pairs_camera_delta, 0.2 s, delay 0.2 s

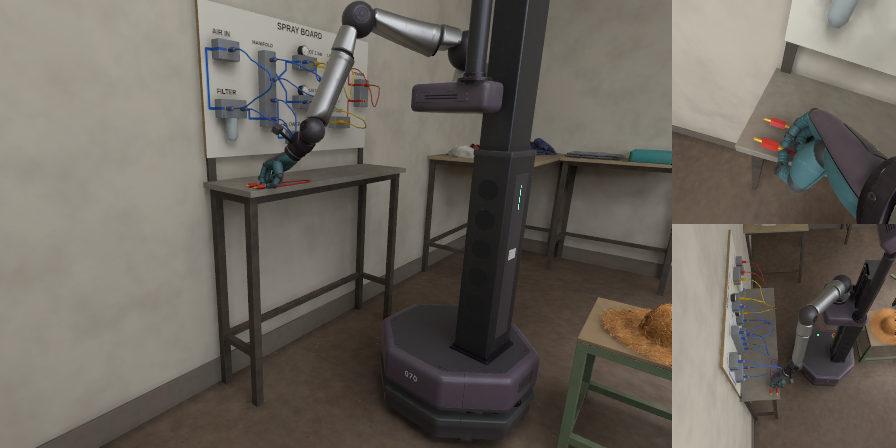R -220 -107 1256, -30 95 -3, -69 -20 69, 0, tips 18 36 105, 19 52 106, 7 44 72, -10 40 63, -21 40 57. Base. Camera 996, 2 -97 -25

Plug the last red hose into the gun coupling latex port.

position x=+1 y=-15 z=-4 rotation rx=+0.0 ry=+0.0 rz=-0.1 thumb thumb_x=+0 thumb_y=+8 thumb_z=-3 index index_x=+2 index_y=-7 index_z=-3 middle middle_x=+0 middle_y=+0 middle_z=-5 ring ring_x=+0 ring_y=+0 ring_z=-5 little little_x=+0 little_y=+1 little_z=-3 | base forward=+0 left=+0 turn_left=+0.0
